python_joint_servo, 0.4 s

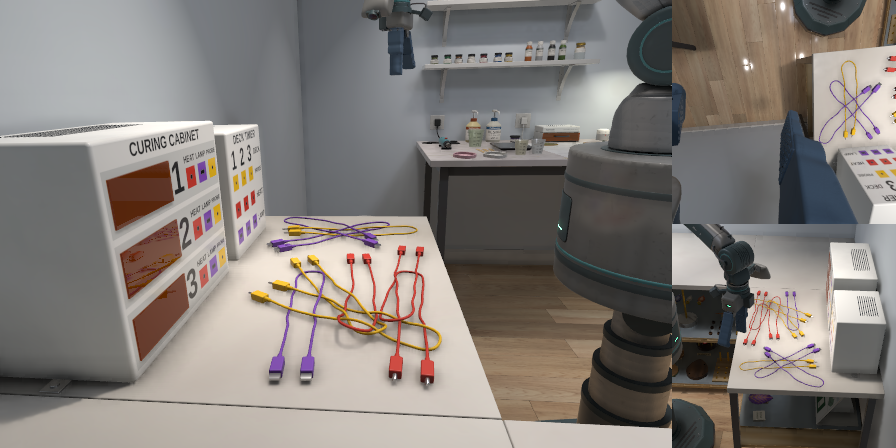R joints 16 27 85 0 68 -16, 592 -158 366, 0 0 -100, 0 100 0, 90. Torso joints 227. Base. Camera 186 957 314, 45 -84 -30, -88 -47 -3
arm.servo_j([0.275, 0.464, 1.486, 0.000, 1.190, -0.275])
arm.gripper.move(0.090)
torso.move(0.227)
base.move(0.000, 0.000, 0.000)

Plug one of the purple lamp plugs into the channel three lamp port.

arm.servo_j([0.271, 0.468, 1.481, -0.001, 1.192, -0.270])
base.move(0.005, 0.011, 0.000)
